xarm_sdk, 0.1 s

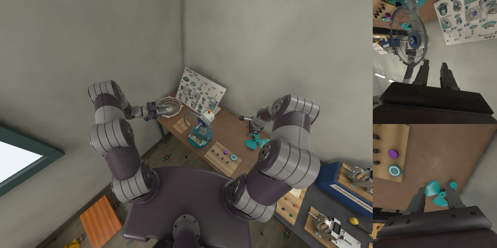R 474 -352 183, 15 -6 -99, 98 -10 16, 50. L 495 181 306, 40 -89 -21, 89 32 32, 30. Base. Camera 14 9 903, 54 7 -84, 12 -99 0
right.set_servo_cartesian([474.0, -352.4, 183.4, 170.9, 2.3, 83.8])
right.set_gripper_position(451)
left.set_servo_cartesian([495.4, 181.2, 306.5, 123.2, 67.6, 55.0])
left.set_gripper_position(274)
base.move(0.0, 0.0, 0.0)

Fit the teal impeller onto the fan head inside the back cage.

right.set_servo_cartesian([479.2, -384.3, 162.5, 173.3, 3.6, 96.5])
left.set_servo_cartesian([494.6, 180.9, 307.0, 123.1, 67.6, 55.0])
base.move(0.1, 0.0, 0.0)
